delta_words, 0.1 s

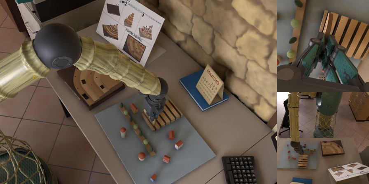R 58 1107 679, -5 99 9, 86 -1 51, 7. Base. Camera 1217, 0 81 59, 100 0 0

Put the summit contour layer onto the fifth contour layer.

R left 5 up 9 away 5 tipaway 2 ccw 1 tipright 3 close 7 B500500500
